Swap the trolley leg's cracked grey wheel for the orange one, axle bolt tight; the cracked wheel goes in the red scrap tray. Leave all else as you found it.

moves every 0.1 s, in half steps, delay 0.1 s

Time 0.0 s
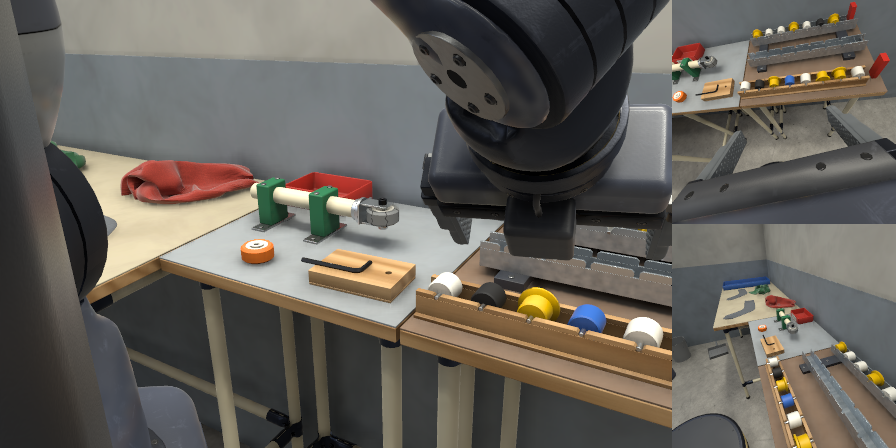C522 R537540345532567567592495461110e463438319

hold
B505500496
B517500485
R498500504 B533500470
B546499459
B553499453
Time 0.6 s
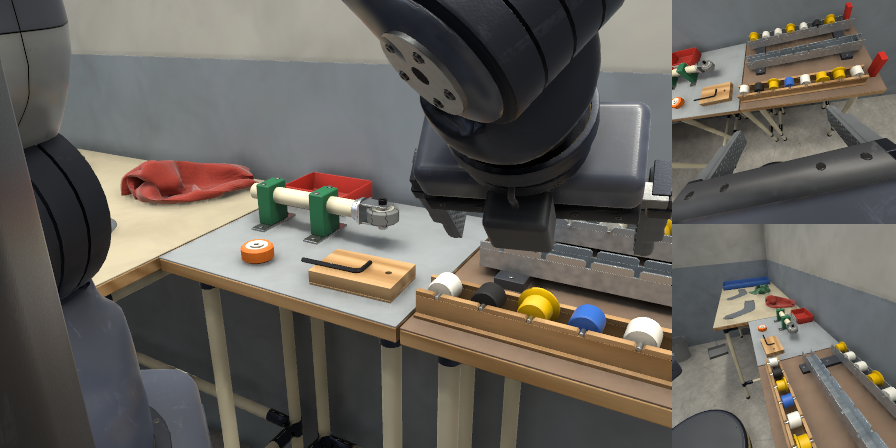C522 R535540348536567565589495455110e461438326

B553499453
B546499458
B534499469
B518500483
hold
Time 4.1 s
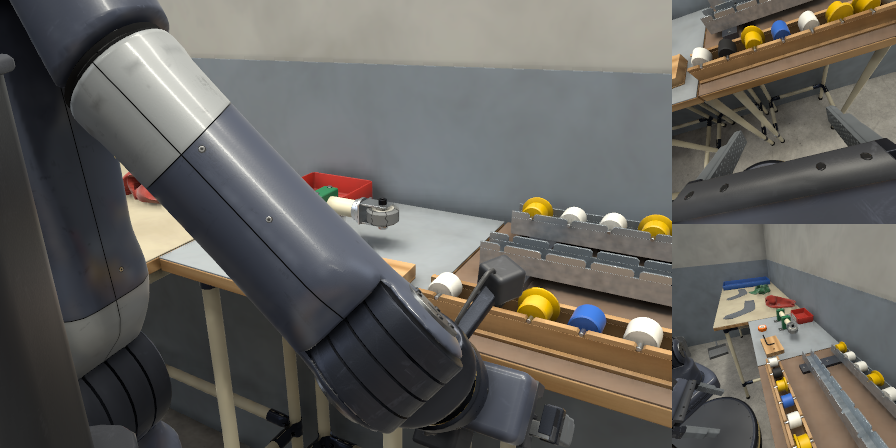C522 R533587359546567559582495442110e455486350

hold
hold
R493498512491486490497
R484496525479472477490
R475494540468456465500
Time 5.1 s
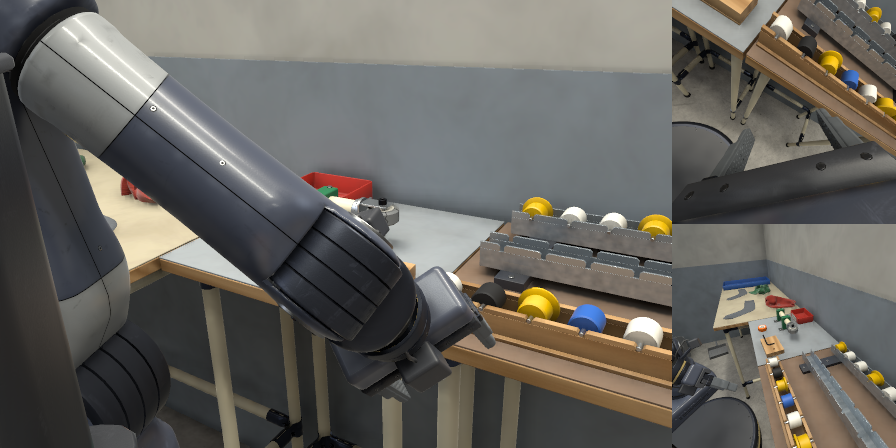C522 R522584377542572556575438524086e436486357

R460488560455422446500
R461488562455420448493
R461488562453418448500
R462488560456418450493
R462488560458418451500
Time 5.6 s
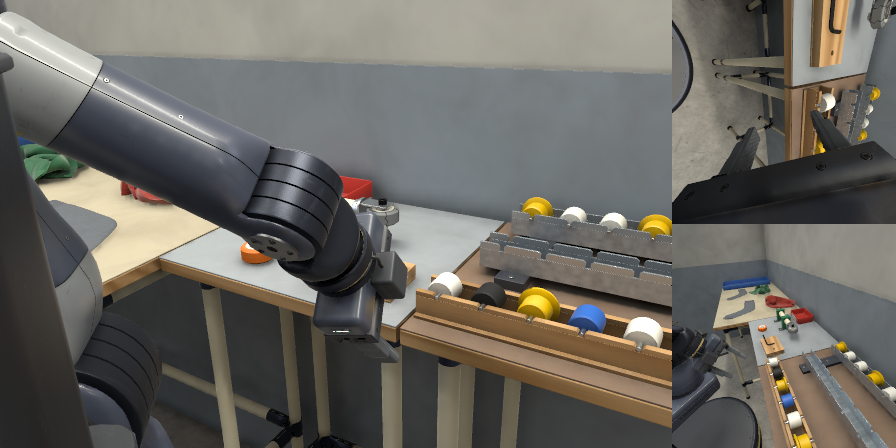C522 R512581392538576553508440580067e423488353

R463488557461420453493
R468490552464428458500
R483494529479458477500
R494498510
hold
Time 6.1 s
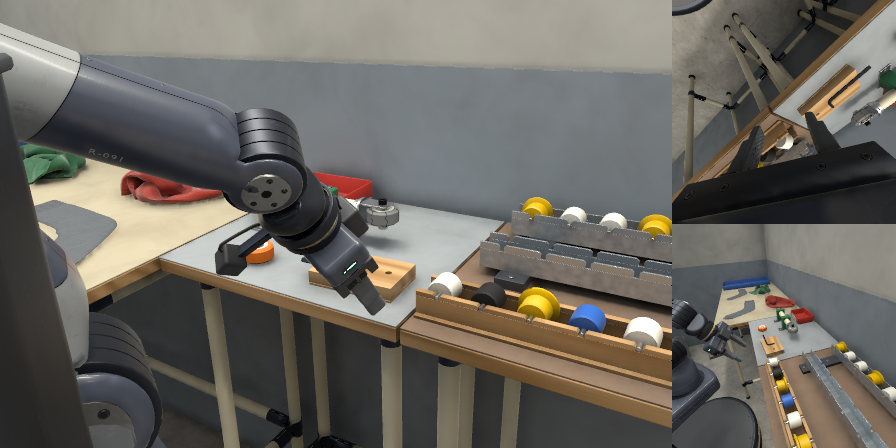C522 R505579404535579551446473579057e419490342

hold
hold
R510490516495488495497
R519478534489474490493
R527464555481458482500
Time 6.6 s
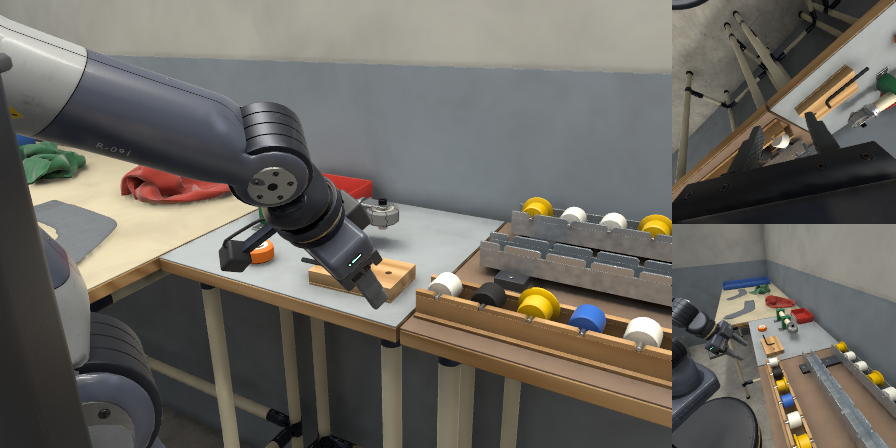C522 R507576407533580551438478575050e422489343

R529454569475442476494
R525452578471426468500
R515456581467416463494
R495468576466412459500
R476480566468410459493
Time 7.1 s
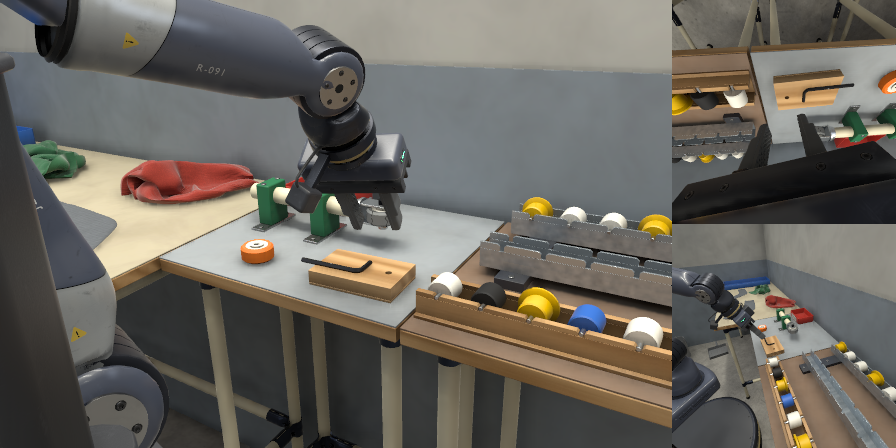C522 R511566425525585547405514527038e434486347

R454494554472412458500
R435508542472412456494
R415520531474414455500
R408532520477422461500
R419542515483438467500
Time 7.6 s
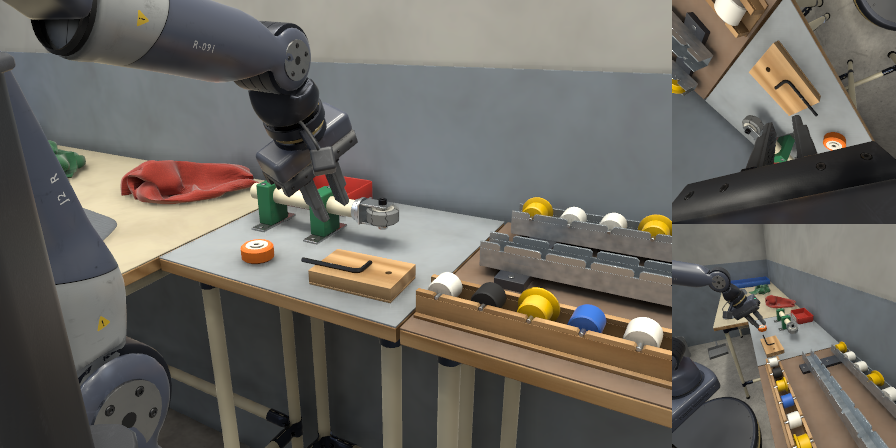C522 R495567437524587543430546445025e439486346

R442548515490456478500
R471544516495476489500
R493534514497492497497
R503518510
hold
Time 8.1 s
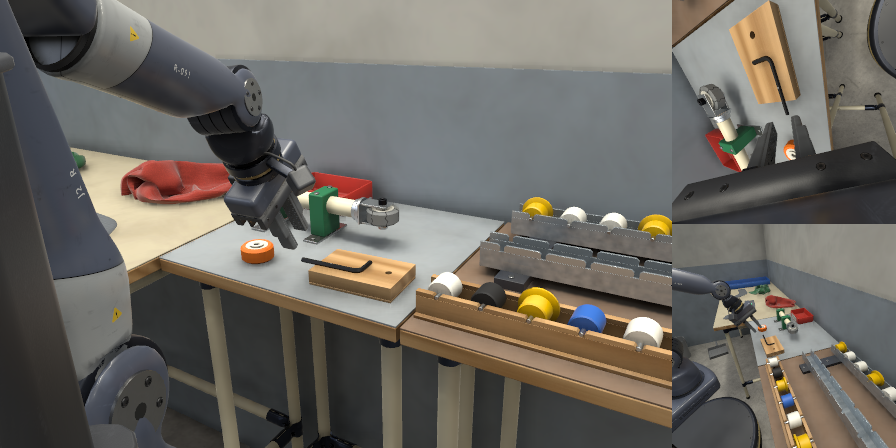C522 R484578441525587542456549425022e442485348

hold
hold
R500500500
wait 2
R505518503
R510534508502500499500
R513542511
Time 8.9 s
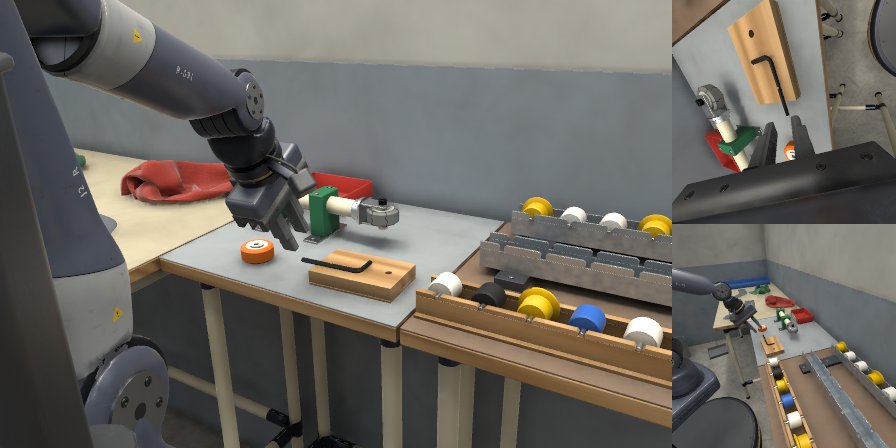C522 R485581442525587543455550425022e443485352

R512542513500500500497
R510534514
R507526513
R504514507
hold
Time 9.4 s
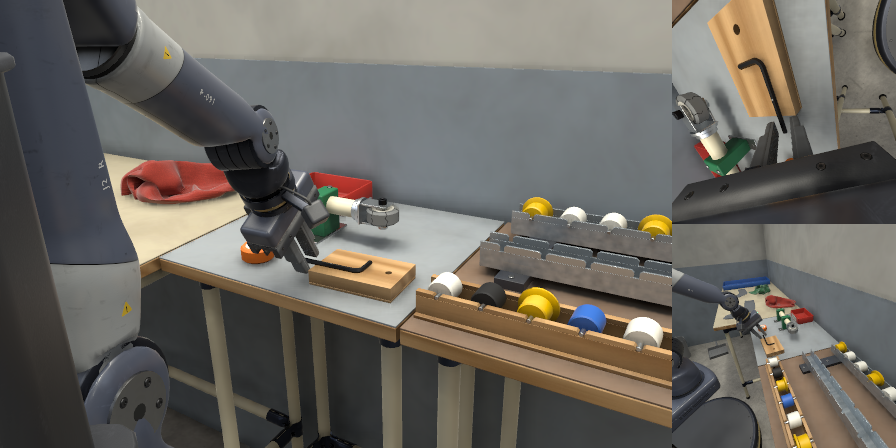C522 R488590445525587543455550426019e447485361

hold
R500498500502500499482
hold
hold
hold
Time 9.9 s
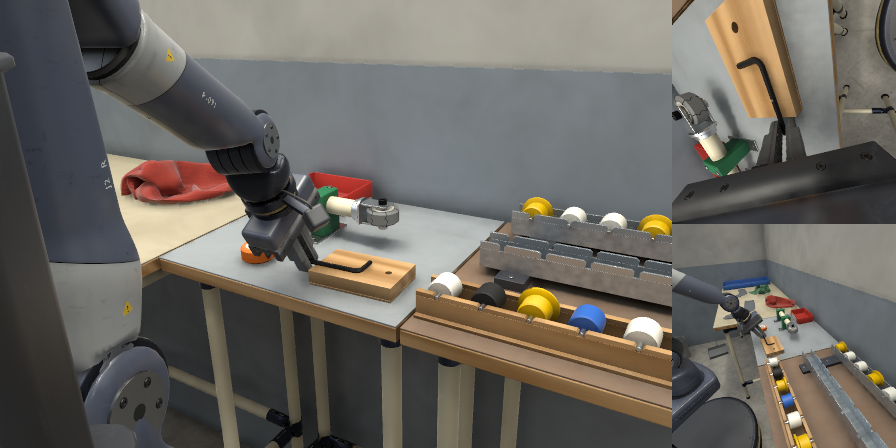C522 R488590446525586544456551426006e447485360

hold
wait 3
R502480501500502500500
R507458502503508505500
R521448509515526517500
R536450517526546528500
